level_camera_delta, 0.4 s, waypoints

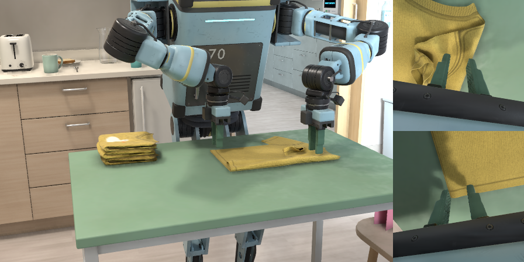R 55 435 1468, -1 100 -2, 28 -2 -96, 28. L 340 431 1375, 0 100 0, 28 0 -96, 28. Base. Camera 469, -1 26 97, 100 2 0

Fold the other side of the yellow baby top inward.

L493515511500500500500 B500500500
